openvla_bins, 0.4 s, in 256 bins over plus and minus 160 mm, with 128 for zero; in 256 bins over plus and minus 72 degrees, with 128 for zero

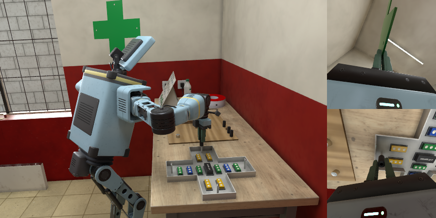R 199 155 1236, 5 95 31, 36 28 -89, 19. L -319 -417 1787, -2 -97 -25, -32 24 -91, 4. Base. Camera 635, -5 -95 -32

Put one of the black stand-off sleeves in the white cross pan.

129 158 138 128 128 128 0 128 128 128 128 128 128 1 128 128 128
